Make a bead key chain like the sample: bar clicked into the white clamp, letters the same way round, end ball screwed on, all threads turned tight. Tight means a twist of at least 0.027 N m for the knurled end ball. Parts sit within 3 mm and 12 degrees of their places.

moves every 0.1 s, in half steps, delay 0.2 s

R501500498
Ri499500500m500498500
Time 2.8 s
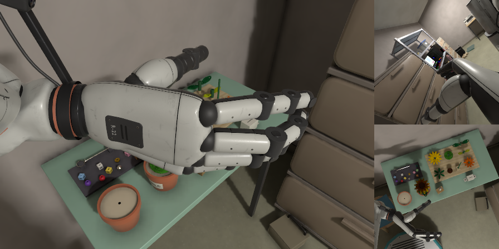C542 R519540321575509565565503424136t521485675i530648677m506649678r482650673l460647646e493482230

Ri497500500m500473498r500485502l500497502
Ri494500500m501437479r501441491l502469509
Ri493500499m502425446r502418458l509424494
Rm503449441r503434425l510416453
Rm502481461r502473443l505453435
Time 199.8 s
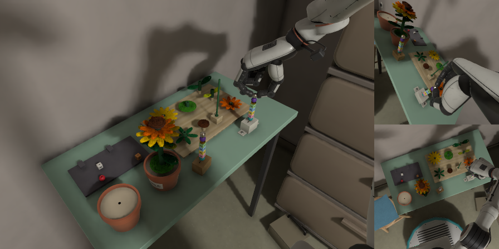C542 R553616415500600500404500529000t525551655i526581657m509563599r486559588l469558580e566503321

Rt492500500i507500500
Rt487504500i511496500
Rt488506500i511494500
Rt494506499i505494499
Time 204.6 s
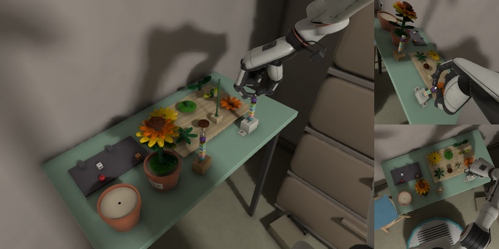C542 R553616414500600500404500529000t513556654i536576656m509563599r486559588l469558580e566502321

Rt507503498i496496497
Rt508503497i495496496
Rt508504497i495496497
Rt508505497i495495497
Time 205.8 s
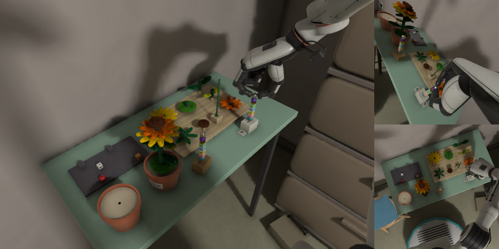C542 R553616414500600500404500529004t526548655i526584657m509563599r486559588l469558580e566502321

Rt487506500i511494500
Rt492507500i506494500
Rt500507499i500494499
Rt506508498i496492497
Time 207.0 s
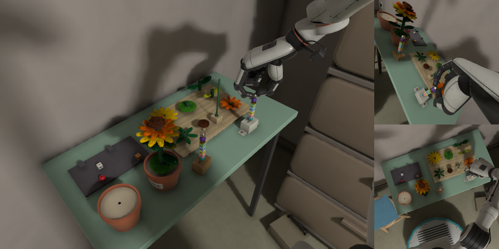C542 R553616414500600500404500529000t516554655i533578657m509563599r486559588l469558580e566502321

hold
Rt506507497
Rt502498500i499502500
Rt501495500i499505500
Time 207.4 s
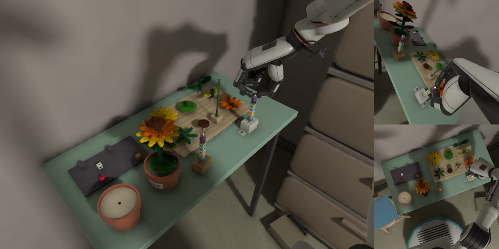C542 R553616414500600500404500529000t524551655i526580657m509563599r486559588l469558580e566502321

Rt500495500
Rt495497500i504503500
Rt489501500i509499500
Rt487505500i512495500
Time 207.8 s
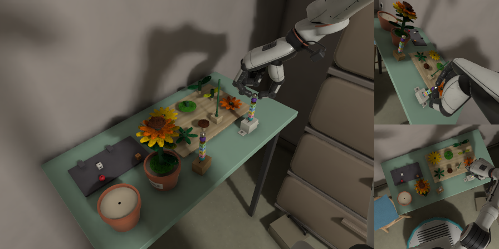C542 R553616414500600500404500529006t525547655i525584657m509563599r486559588l469558580e566502321

Rt491507499i509494499
Rt497507499i502494499
Rt504508499i497493498
Rt506508498i494492497
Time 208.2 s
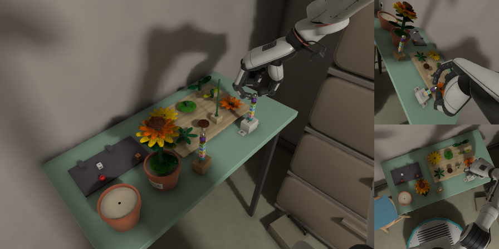C542 R553616414500600500404500529000t512551655i538581657m509563599r486559588l469558580e566502321

Rt507505499i496494498
hold
Rt506503498i496495497
Rt507503498
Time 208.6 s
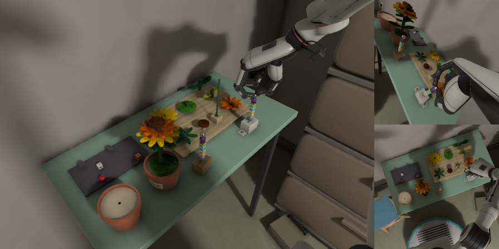C542 R553616414500600500404500529000t514556654i536577657m509563599r486559588l469558580e566502321

Rt508503497i495496496
Rt508504497i495495496
Rt508505497i495495497
Rt508506497
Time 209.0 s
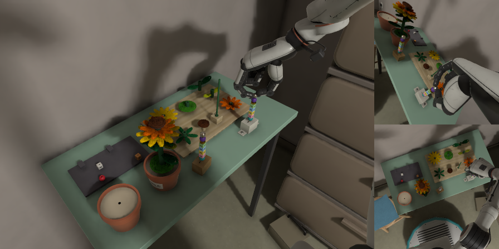C542 R553616414500600500404500529000t517553655i532579657m509563599r486559588l469558580e566502321

hold
Rt504499500i499502500
Rt504496500i499505500
Rt503495500i499505500
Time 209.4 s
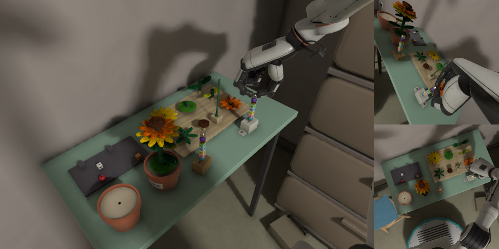C542 R553616415500600500404500529000t522551655i527580657m509563599r486559588l469558580e566503321

Rt498496500i502503500
Rt491499500i507500500
Rt487504500i511496500
Rt488506500i510494500
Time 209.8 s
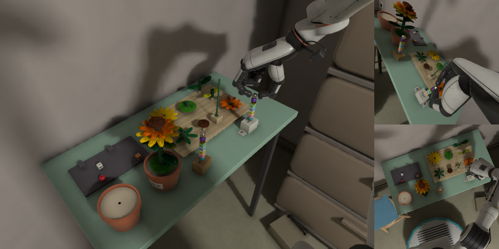C542 R553616414500600500404500529006t525546655i526585657m509563599r486559588l469558580e566502321

Rt494507499i505494499
Rt501507499i499494498
Rt506508498i495492497
Rt507507498i495492497
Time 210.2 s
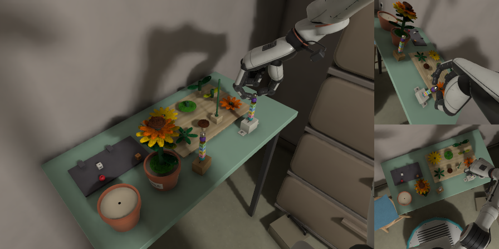C542 R553616414500600500404500529000t510552654i539579657m509563599r486559588l469558580e566502321

Rt506504499i496495498
Rt506503499
Rt508503498i496496497
Rt509503498i496496497
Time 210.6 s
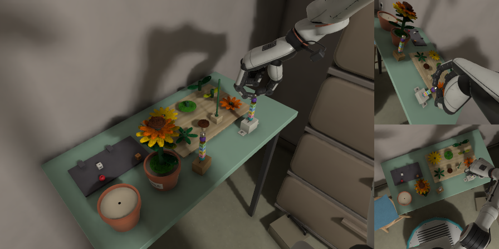C542 R553616414500600500404500529000t513556654i536576657m509563599r486559588l469558580e566502321

Rt510503498i495496497
Rt510504497i495495496
Rt510504497i496495497
R500500494t510505497
